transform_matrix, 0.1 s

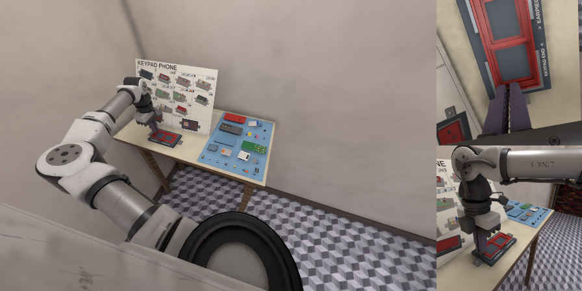R 666 461 29, 0 1 -100, -100 8 0, 4. Camera 244 21 531, 62 17 -77, 27 -96 0
matrix: -0.079 -0.997 -0.002 0.666 -0.997 0.079 0.005 0.461 -0.005 0.003 -1.000 0.029; gripper: 0.004

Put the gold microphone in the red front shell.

matrix: -0.079 -0.997 -0.002 0.666 -0.997 0.079 0.005 0.461 -0.005 0.002 -1.000 0.029; gripper: 0.012
